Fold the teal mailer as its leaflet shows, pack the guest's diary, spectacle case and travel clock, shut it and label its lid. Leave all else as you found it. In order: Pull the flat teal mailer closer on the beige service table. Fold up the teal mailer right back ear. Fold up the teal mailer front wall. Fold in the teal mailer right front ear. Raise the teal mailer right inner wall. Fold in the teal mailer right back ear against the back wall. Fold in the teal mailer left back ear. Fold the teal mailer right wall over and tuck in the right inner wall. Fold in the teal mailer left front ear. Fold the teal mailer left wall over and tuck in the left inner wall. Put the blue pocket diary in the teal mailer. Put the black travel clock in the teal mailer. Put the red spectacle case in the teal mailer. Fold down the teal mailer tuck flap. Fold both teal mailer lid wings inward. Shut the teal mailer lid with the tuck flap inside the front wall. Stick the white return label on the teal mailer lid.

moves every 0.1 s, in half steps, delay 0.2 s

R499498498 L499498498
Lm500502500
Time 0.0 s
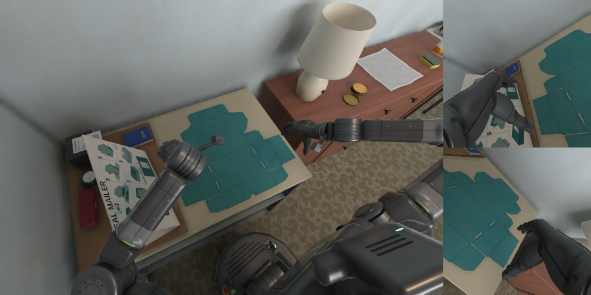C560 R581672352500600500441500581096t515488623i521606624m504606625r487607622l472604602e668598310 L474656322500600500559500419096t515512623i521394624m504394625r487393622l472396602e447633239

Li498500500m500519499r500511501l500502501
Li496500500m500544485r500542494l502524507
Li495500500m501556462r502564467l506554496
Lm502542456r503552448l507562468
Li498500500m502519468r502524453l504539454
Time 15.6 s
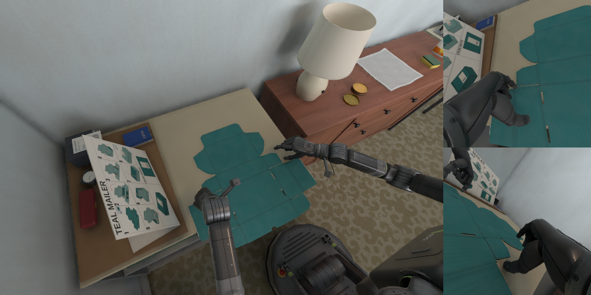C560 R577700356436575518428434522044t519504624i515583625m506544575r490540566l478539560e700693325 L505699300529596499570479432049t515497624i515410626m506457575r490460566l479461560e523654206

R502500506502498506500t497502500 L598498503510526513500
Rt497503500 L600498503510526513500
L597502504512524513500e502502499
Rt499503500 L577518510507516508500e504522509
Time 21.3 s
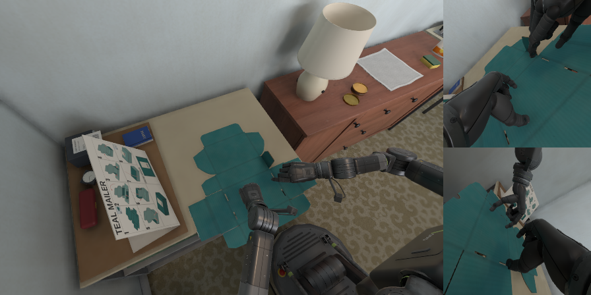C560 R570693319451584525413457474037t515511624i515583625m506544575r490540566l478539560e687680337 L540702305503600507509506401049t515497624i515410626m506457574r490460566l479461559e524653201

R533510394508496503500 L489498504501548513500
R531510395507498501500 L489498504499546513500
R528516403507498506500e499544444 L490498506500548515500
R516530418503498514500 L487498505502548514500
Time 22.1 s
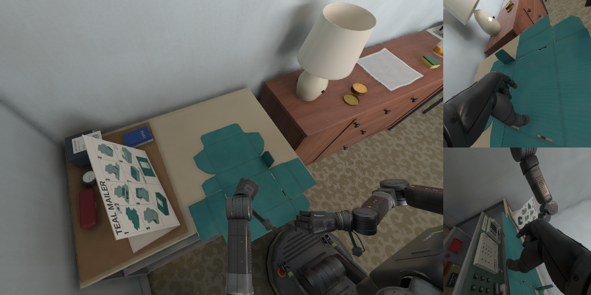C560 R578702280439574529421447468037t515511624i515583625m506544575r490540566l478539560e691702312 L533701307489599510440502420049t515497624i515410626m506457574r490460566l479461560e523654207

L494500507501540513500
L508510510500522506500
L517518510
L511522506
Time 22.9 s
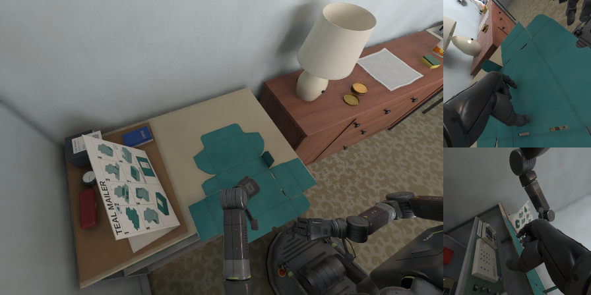C560 R577708276431567528427439469037t515511624i515583625m506544575r490540566l478539560e699708300 L533706310484598515418496443048t515497624i515410626m506457574r490460566l479461560e524659215

L498524501
Li502498500
Li502497500
hold
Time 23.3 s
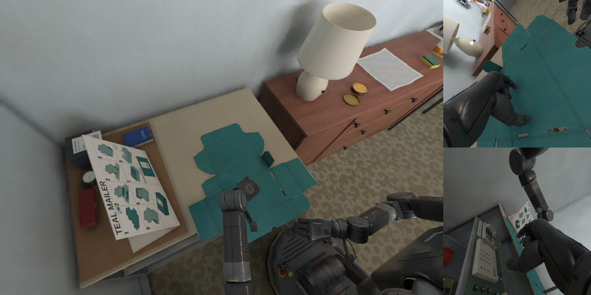C560 R577708276431567529427439469037t515511624i515583625m506544575r490540566l478539560e699708300 L534706309486598517418498443048t515497624i514411625m506457574r490460566l479461560e524660215

Li503497500
R500498504
hold
hold
hold
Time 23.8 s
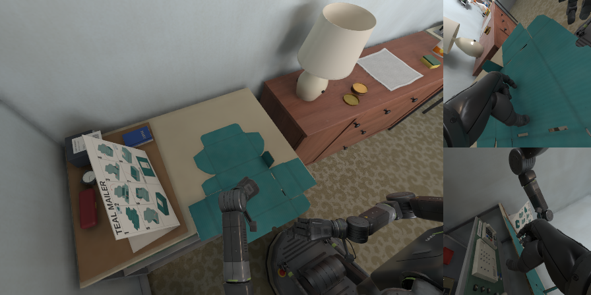C560 R577708276431567529427439469037t515511624i515583625m506544575r490540566l478539560e698708300 L533706310486598517418499443049t515497624i515410625m506457574r490460566l479461560e524660215

R488502518
R474508532
R469510536 Li503497501
R473504535
R493480531498504494500 Li503496501
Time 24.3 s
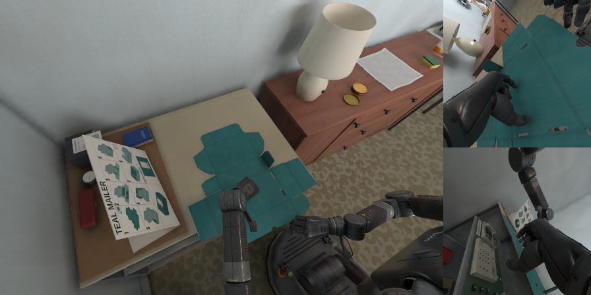C560 R574709279431567529427439469037t515511624i515583625m506544575r490540566l478539560e697707302 L533706310486597517418499443049t515497624i515410625m506457574r490460566l479461560e524660215

R510454526497510486500
R507440527493514481500e460478535
R490434530488514481500e441472537
R481440538482504483500 Li503500501
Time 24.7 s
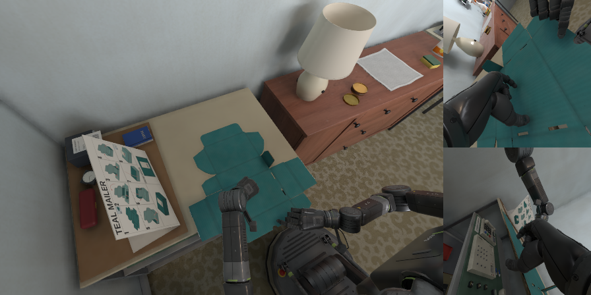C560 R573706286436570530423442473038t517510624i515583625m506544575r490540566l478539560e693704308 L533706310486597518418499443050t515497624i515407625m506457574r490460566l479461560e524660215

R477448546477494486500t496503500 Li503501501
R477460555480488489500t495504500 Li504502501
R473470562487486494500t494505500 Li504503501
R471486568t494506500 Li504504500
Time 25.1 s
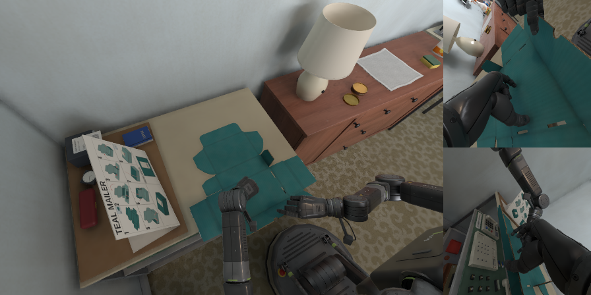C560 R570694292446581522416449482041t518508624i515583625m506544575r490540566l478539560e682696318 L533706310486597518418499442051t515497624i514406625m506457574r490460566l479461560e524660215

R471504568
R472524565t493507500 Li505505501
R477534555500500500500t492507500 Li505506501
R499512513498506501500t491506499
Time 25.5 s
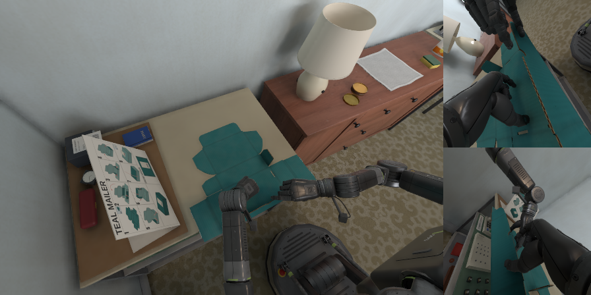C560 R565691304447584514416450480040t518509625i515583625m506544575r490540566l478539560e680687328 L533706310486597518418499442051t515497624i513406625m506457574r490460566l479461560e524660215

R524488475494512500500 Li506507501
R546488460487516499500 Li506507502
R564500466480516497500t496498500
R573514483476512499500t498497500 Li506508502
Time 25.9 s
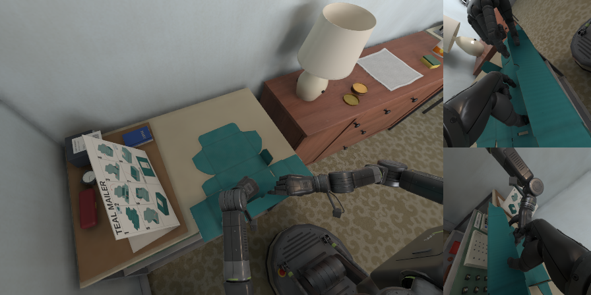C560 R564693306448584514415450486032t512516624i515583625m506544575r490540566l478539560e681689326 L533706310486597518419499442051t515497624i514407624m506457574r490460566l479461560e524660215

R574520496474508500500t501496500 L504522494491502506500i506509502
R546514501483504500500t505496500
R516506502 L501522493i506509502
Rt504498500
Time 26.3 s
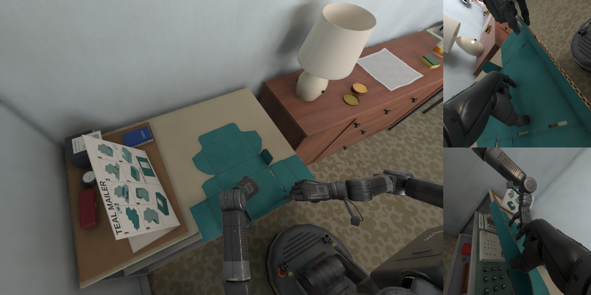C560 R579695301450586504414450502034t509514624i515583625m506544575r490540566l478539560e693697320 L533706311486597518419499442050t515497624i514407625m506457574r490460566l479461560e524660215

Li506509501
hold
hold
Li506510501
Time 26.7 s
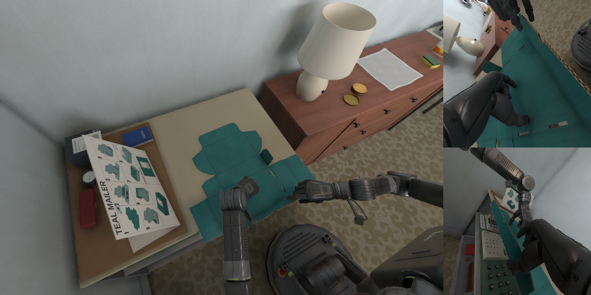C560 R581695301450587502414450504038t515511624i515583625m506544575r490540566l478539560e696697320 L533706311486597518419499442050t515497624i514408625m506457574r490460566l479461560e524660215

R500500500 Li506510501
Li506511501
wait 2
R525508524500494504500
R544514549500490506500 Li506512502
R525502561499488509500e555454556
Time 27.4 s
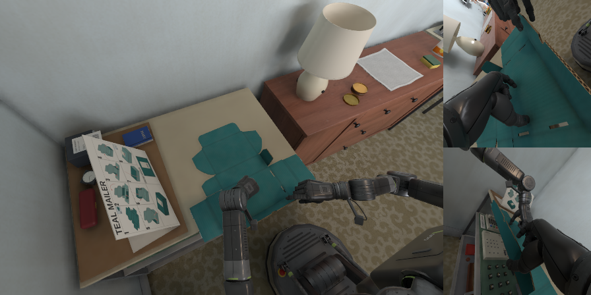C560 R581696301450587502414450504038t515510624i515583625m506544575r490540566l478539560e696697320 L533706311486597518419499442050t515497624i515408625m506457574r490460566l479461560e524660215

R488486556499486507500e511446560
R463478547499484507500e482444557
R450476535499484509500
R441478515500488506500t498502501 Li506512501
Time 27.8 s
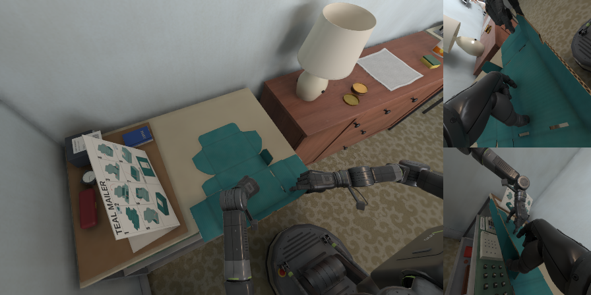C560 R585696312445584498416445497038t516510624i515583625m506544575r490540566l478539560e705689330 L534706311486597518419499442049t515497624i515409626m506457574r490460566l479461560e524660215

R439482492500492504500
R442490469t498504501
R452498455
R466508443t500505500
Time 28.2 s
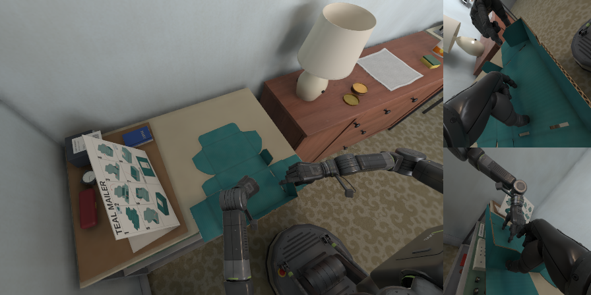C560 R573692315442581492420442489040t515508625i515583625m506544575r490540566l478539560e695681337 L534706311486597518419499442050t515497624i515409626m506457574r490460566l479461560e524660215

R483514447499500503500
R505498496498500516500t502503499
R528478549498502527500
R556478564500506532500t502500499 Li506513501
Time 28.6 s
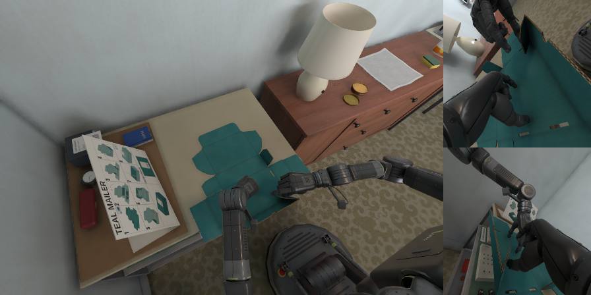C560 R565693305441581491420441489036t513512625i515583625m506544575r490540566l478539560e686687330 L533706311486597518419499442050t515497624i515409626m506457574r490460566l479461560e524660215

R579488550503510535500t501498500
R593492521509512527500
R600492501515516516500t500498500
R595504490520520507500
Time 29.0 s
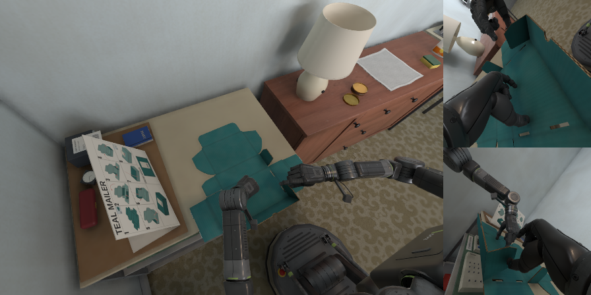C560 R575689315425565495435424491035t515513624i515583625m506544575r490540566l478539560e703689330 L533706311486597518419499442050t515497624i515409625m506457574r490460566l479461560e524660215

R585524487522524500500t500499500
R569546489523524493500 Li505513500
R551562492524524490500
R528578495523522487500
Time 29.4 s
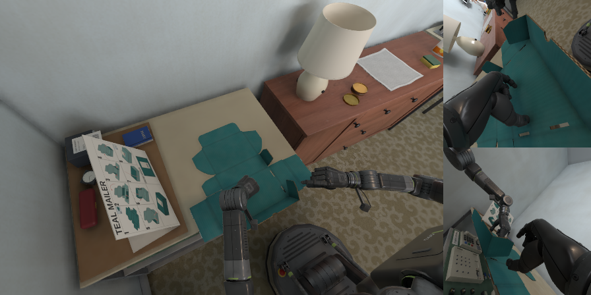C560 R595690315421559514439421490037t515511624i515583625m506544575r490540566l478539560e724698313 L534706311486597518419499442049t515497624i515409625m506457574r490460566l479461560e524660215

R509580496520520485500
R501552497513512488500 Li505511501
hold
R499502503 Li504511502
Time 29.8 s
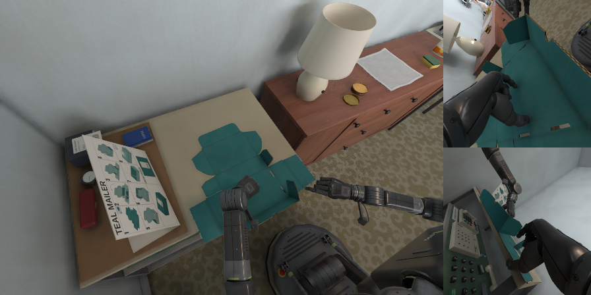C560 R603705314430562536431429487037t515511624i515583625m506544575r490540566l478539560e729705291 L534706311486597518419499442049t515497624i516410625m506457574r490460566l479461560e524660215

hold
R497500503
R487502516501500497500
R477506529501500493500
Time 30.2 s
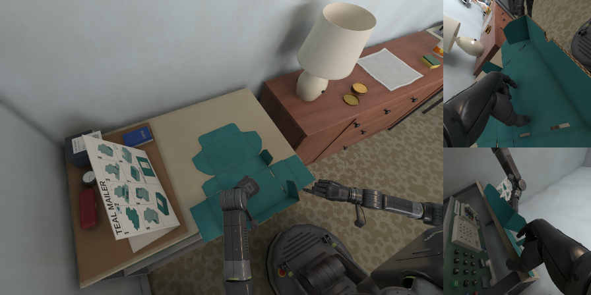C560 R603708314432562539429431487037t515511624i515583625m506544575r490540566l478539560e729705289 L534706311486597518419499442049t515497624i515410626m506457574r490460566l479461560e524660215

R474508536501500491500 Li505510501
R476502536501500491500
R483472528499496498500
R491440521499492507500
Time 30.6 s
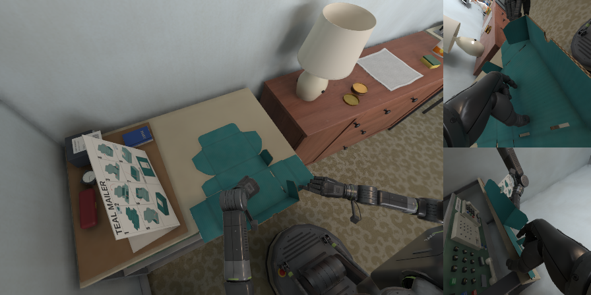C560 R599709319435565540426434487037t515511624i515583625m506544575r490540566l478539560e725705295 L534706311486597518419499442049t515497624i515410626m506457574r490460566l479461560e524660215

R493426514497490510500 Li504510501
R485422506497490508500
R475426502500490504500 Li504509501
R465430499500492500500t498501500
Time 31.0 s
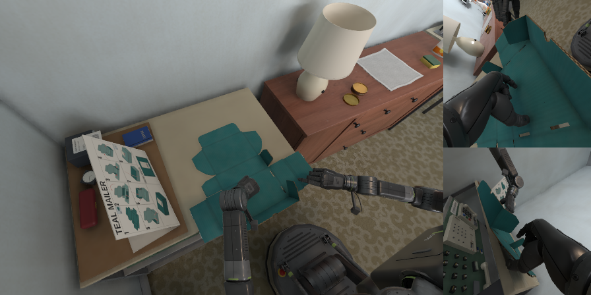C560 R597699323431563536429432484038t516510624i515583625m506544575r490540566l478539560e723702307 L534706311486597518418499442049t515497624i515410626m506457574r490460566l479461560e524660215

R450436494499494492500
R439448488500494483500
R432460482501494480500t499503501
R427468480502496478500
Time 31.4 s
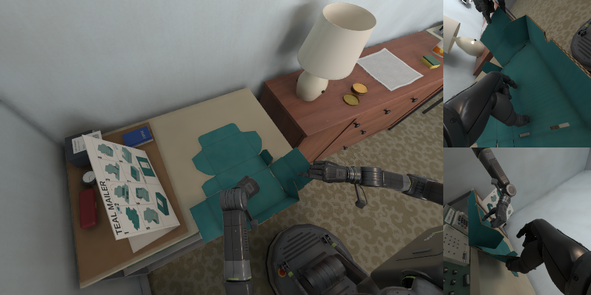C560 R589684323430564531429432480039t515509624i515583625m506544575r490540566l478539560e712698318 L534706311486597518418499442049t515497624i515410626m506457574r490460566l479461560e524660215

R424478477501496476500
R433484479501496480500t500503500 Li504508500
R491496506496496495500t500503500
R552508537489496511500t501504499
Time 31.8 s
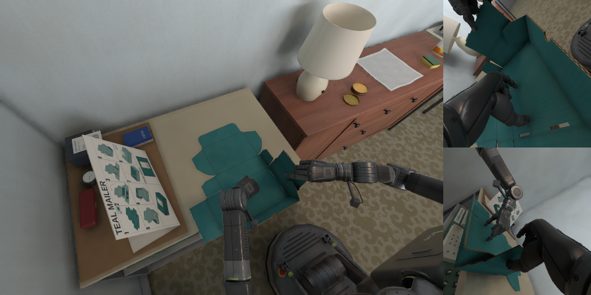C560 R574677318440575530420445477039t514509625i515583625m506544575r490540566l478539560e688691326 L534706311486597518418499442049t515497624i515410626m506457574r490460566l479461560e524660215

R577524557483492518500
R566534562479486517500
R538532562478486511500t501500500 Li504509502
R515524559480486504500t500498500e549426558
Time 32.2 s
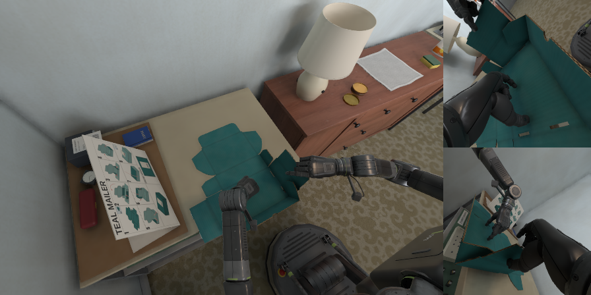C560 R580679323437575522422441477035t515513624i515583625m506544575r490540566l478539560e698690329 L534706311486597518418499442049t515497624i515409625m506457574r490460566l479461560e524660215

R504520557483486500500e527414560
R494514561484490498500e499438541
R483508561484490493500t500499500e474478517
R477506555486488493500e458502504
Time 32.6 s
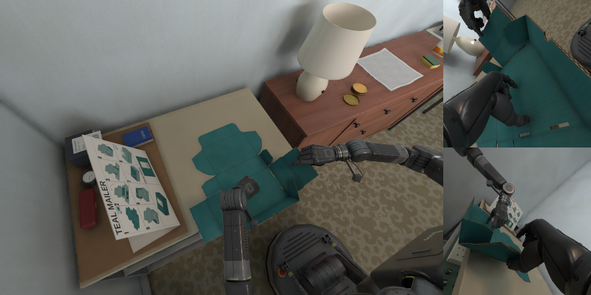C560 R585685335432573504428435478036t515512624i515583625m506544575r490540566l478539560e711676340 L534706311486597517418499442049t515497624i515409625m506457574r490460566l479461560e524660215

R460502557490486485500
R440498565493484473500
R431496558498486468500
R436502539504492466500
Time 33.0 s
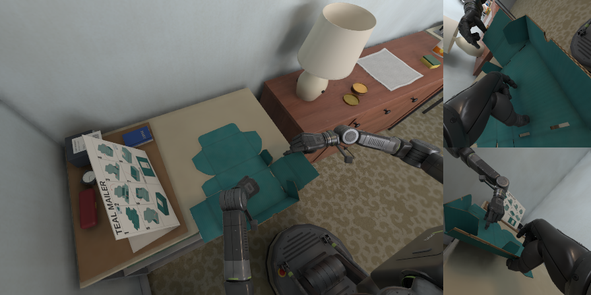C560 R580687348438578492425438478037t515511624i515583625m506544575r490540566l478539560e702672343 L534706311486597517418499442049t515497624i515410625m506457574r490460566l479461560e524660215

R445510518513498467500 Li504508501
R452516500520502468500
R458520491521504468500
R457520489521506468500 Li504508501
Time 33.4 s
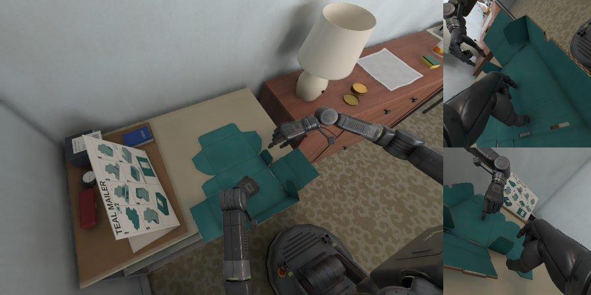C560 R567688356459591489414458471037t515511624i515583625m506544575r490540566l478539560e679660346 L534706311486597518418499442049t515497624i515410625m506457574r490460566l479461560e524660215

R469514493515504479500e451460490
R488504498508502493500
hold
R503498501500500500500
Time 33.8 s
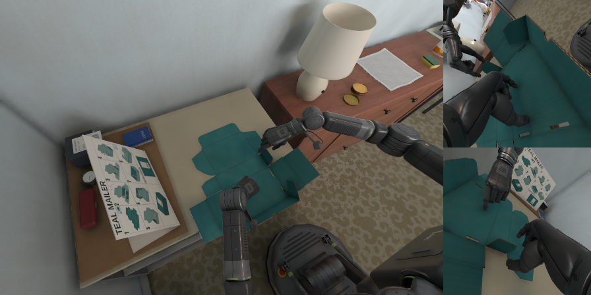C560 R559692355480598503407482469037t515511624i515583625m506544575r490540566l478539560e665650344 L533706311486597518418499442049t515497624i515409625m506457574r490460566l479461560e524660215

hold
Rt500501500i500499500
R501504497502500499500t500505500i500495500
R500508494507500495500
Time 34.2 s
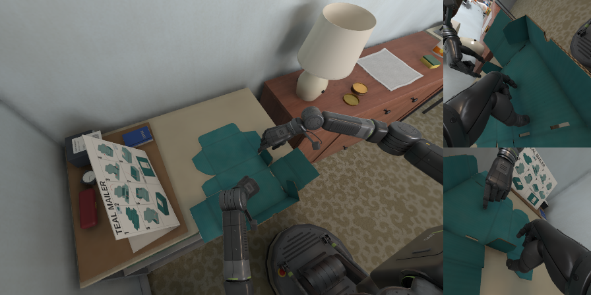C560 R559692355480598505406483469037t515511624i515583625m506544575r490540566l478539560e665649344 L534706311486597518418499442049t515497624i515410625m506457574r490460566l479461560e524660215

R499510492509500494500i500495500
R498510490509500494500t500504500i500495500
R499512492508502493500i500495500
R499510492508502493500t500504500i500495500
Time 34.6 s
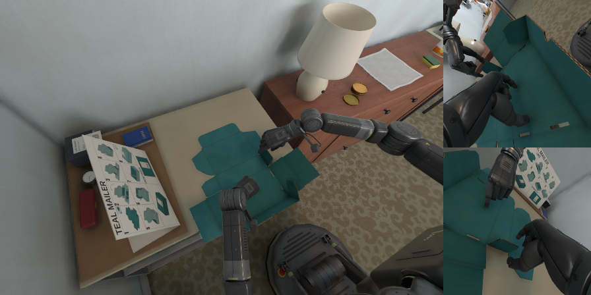C560 R558694354483598508406486469031t515515624i515578625m506544575r490540566l478539560e664649344 L534706311486597518418499442049t515497624i515409625m506457574r490460566l479461560e524660215

R500506494507500495500t500504500i500495500
Rt500504500i500495500
Rt500504500i500495500
Rt500504500i500495500
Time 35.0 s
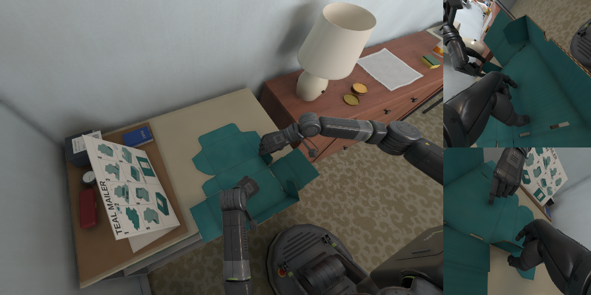C560 R558696352488598514405493469024t515519624i515573625m506543574r490540566l478539560e662647343 L533706311486597518418499442049t515497624i515409625m506457574r490460566l479461560e524660215

Rt500504500i500495500
Rt500504500i500495500
Rt500504500i500495500
Rt500504500i501495500
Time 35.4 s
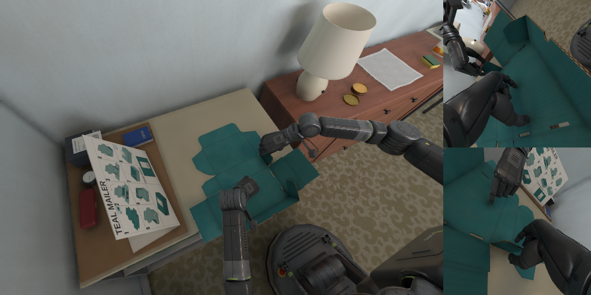C560 R558696352488598514405493469016t515524624i515567626m506543574r490540566l478539560e662647343 L534706311486597518418499442049t515497624i515409625m506457574r490460566l479461560e524660215

Rt500504500i501494500
Rt500504500i501494500
Rt500504500i500494500
Rt500504500i500494500
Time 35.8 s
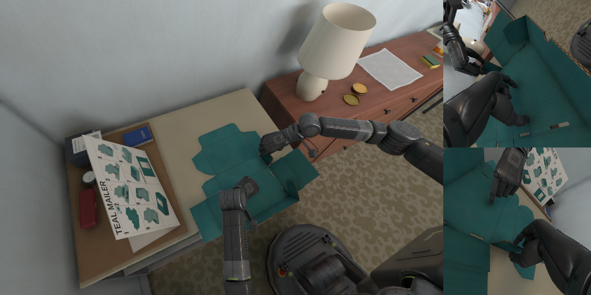C560 R558696352488598514405493469009t515528624i516561626m506543575r490540566l478539560e662647343 L534706311486597518418499442049t515497624i515409625m506457574r490460566l479461560e524660215

Rt500504500i501494500
Rt500504500i501495499
Rt500505500
Rt500505500
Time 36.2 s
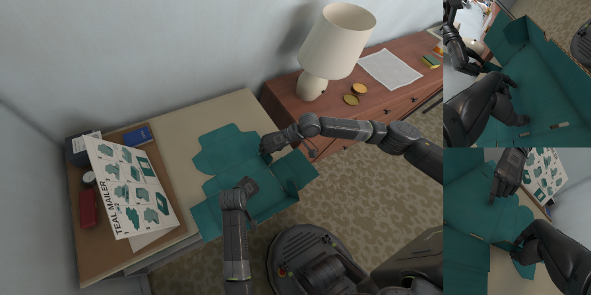C560 R558696352488598514405493469001t515533624i516554626m506543575r490540566l478539560e662647343 L534706311486597518418499442049t515497624i515409625m506457574r490460566l479461560e524660215

Rt500503499i500497499l501500499
R501496497503500501500t501512495i502486494m500500497r500500498l501500498
R510488483515502505500t502521490i504476488r500500497l501500497
R521480466526502507500t503526488i506473486m500500497
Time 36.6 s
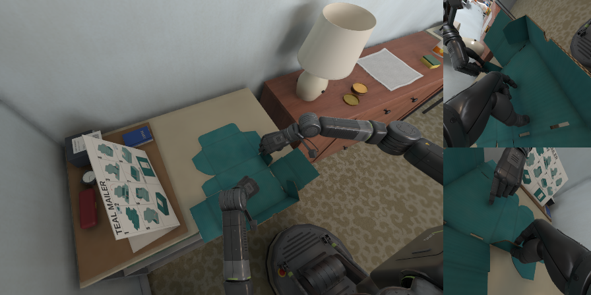C560 R558696352488598514405493469000t515537625i517552625m506544575r490540566l478539560e662647343 L534706311486597518418499442049t515497624i515409625m506457574r490460566l479461560e524660215

R524480454530502510500i505474486m500500497r500500497l501500497
R527486448530502510500t504524489m500500497r500500497
R526494446530500510500m500500497l500500498
R526502446530500510500m500500497r500500497l500500498 Li501508501
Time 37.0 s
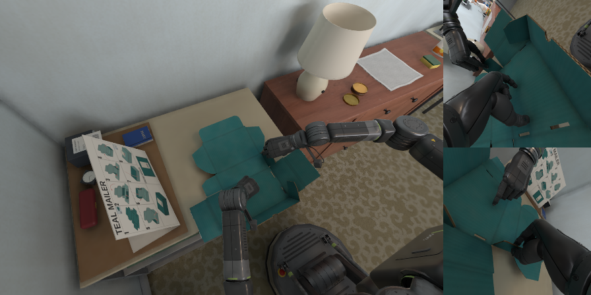C560 R561693347484594530405493469000t515538624i517550625m506544571r490540563l479539557e669644347 L534706311487598517418499443049t515497624i517409626m506457574r490460566l479461560e524660215

R526514446528502510500e511522500
R525524449528502510500m500500497r500501497l500501498
R524534454529502508500 Li500508501
R521538461526504507500m500500497r500501498l500501498 Li500509501
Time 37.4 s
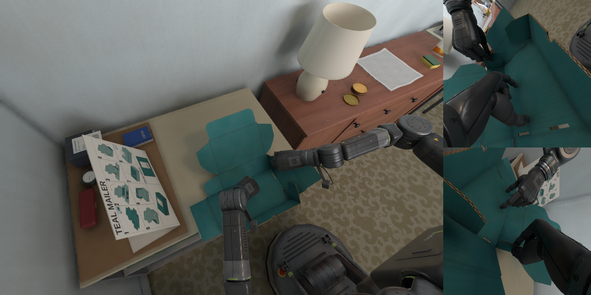C560 R566693338476583551405492468000t513538623i517550625m506544567r490540560l479540554e673646348 L534706310487598517418499443050t515497624i517409626m506457574r490460566l479461560e524660215

R513528478516502502500
hold
R500510504499500498500t507524490m500501499r500501499l500501499
Li500509501
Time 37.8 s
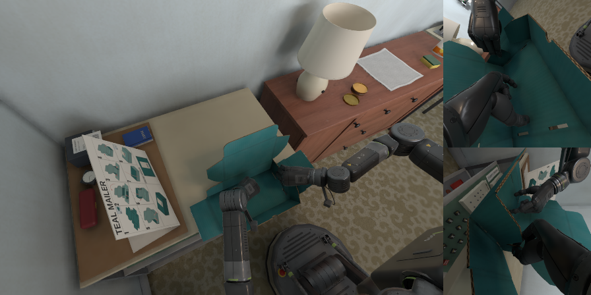C560 R570697330472570565405492468000t513539623i517550625m506544564r490541558l478541552e673654346 L534706310487598517418499443050t515497624i516409626m506457574r490460566l479461560e524660215

R501508504
R500508504497502497500t508524489r499501499
R494506502485508495500 Li501509501
R490504502475512493500
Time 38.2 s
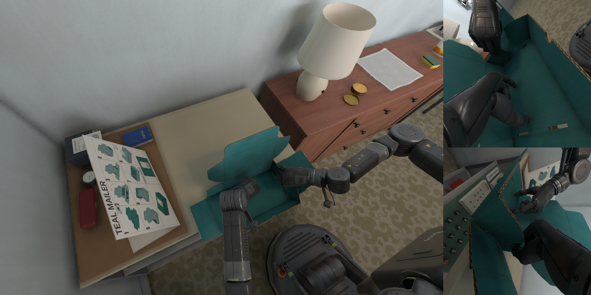C560 R570697330472570565406492468000t513538623i517550625m506545563r490541557l478542551e673654346 L534706310487598517418499443050t515497624i515409626m506457574r490460566l479461560e524660215

R488504503470514490500 Li501509501
R488504503470514490500
R489504500470514490500
R489504500468516491500
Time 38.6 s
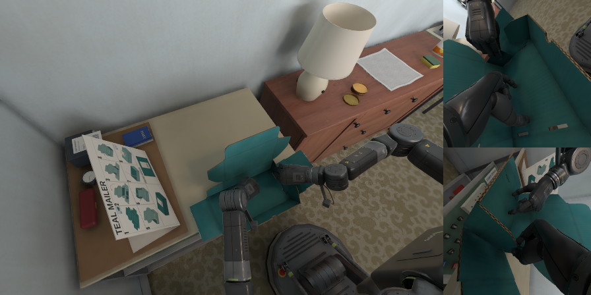C560 R568697329479580556403491476000t513539623i517550625m506545563r490542556l478542551e671653345 L534706310487598517417499444049t515497624i515409626m506457574r490460566l479461560e524660215

R489504500468514491500e483492494
R488504498468514491500
R487502499468514491500t508524489r500501500
R488502496468514491500
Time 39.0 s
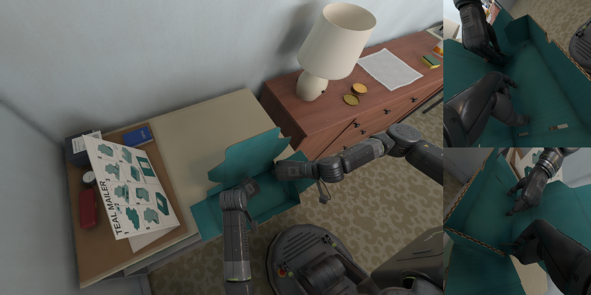C560 R567697329489591540401493489000t513539623i517550625m506545563r490542556l478542551e668652345 L534706310487598517417499444049t515497624i515409626m506457574r490460566l479461560e524660215

R488502496468514491500 Li500509500
R489504494471512492500
R494508491
R498512490
